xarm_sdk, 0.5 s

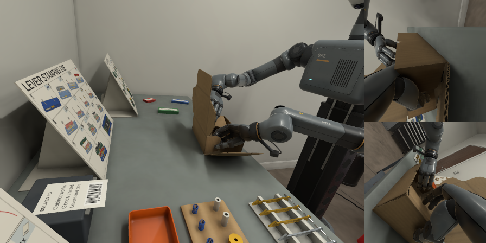R 619 -129 66, 48 14 -87, 21 94 26, 58, tips 16 10 124, 27 86 125, 6 83 124, -16 84 121. L 668 50 30, 79 -15 -60, 19 98 0, 0, tips 14 -42 122, 24 -57 125, 6 -54 125, -13 -52 121. Base. Camera 1037 574 369, -35 -86 -38, -94 33 11
right.set_servo_cartesian([619.4, -128.6, 65.6, 163.2, 24.8, 160.3])
right.set_gripper_position(516)
right.move_thumb(16.4, 9.7, 123.6)
right.move_index(27.1, 85.6, 125.2)
right.move_middle(5.6, 83.5, 124.3)
right.move_ring(-15.9, 84.1, 121.1)
left.set_servo_cartesian([668.1, 49.8, 30.4, -179.8, 53.5, 169.3])
left.set_gripper_position(0)
left.move_thumb(14.1, -41.8, 122.2)
left.move_index(24.3, -56.6, 125.1)
left.move_middle(5.6, -53.5, 124.8)
left.move_ring(-13.0, -51.6, 120.6)
base.move(0.0, 0.0, 0.0)

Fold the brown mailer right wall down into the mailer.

right.set_servo_cartesian([629.1, -127.3, 44.6, 177.6, 26.6, 165.8])
right.set_gripper_position(507)
right.move_thumb(17.4, 9.7, 123.6)
right.move_index(27.0, 82.8, 124.4)
right.move_ring(-15.9, 83.1, 121.2)
left.set_servo_cartesian([670.2, 51.9, 14.5, -179.8, 53.1, 168.9])
left.move_thumb(20.6, -70.1, 108.0)
left.move_index(23.2, -37.4, 116.4)
left.move_middle(5.6, -42.7, 119.5)
left.move_ring(-13.0, -47.5, 118.9)
base.move(-0.1, 0.0, 0.0)
